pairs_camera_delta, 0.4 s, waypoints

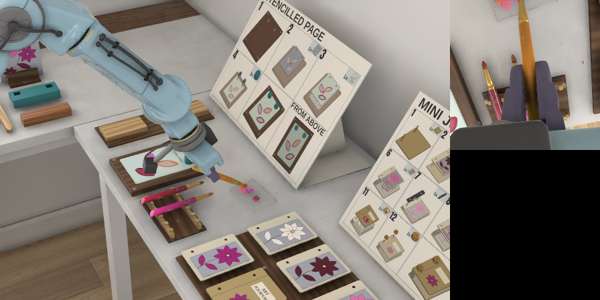R -29 43 1402, 41 69 60, 46 41 -79, 10. Camera 935, 2 -81 -58

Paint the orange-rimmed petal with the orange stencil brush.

position x=+20 y=-29 z=+16 rotation rx=-2.9 ry=-10.5 rz=+13.0 grip=-10
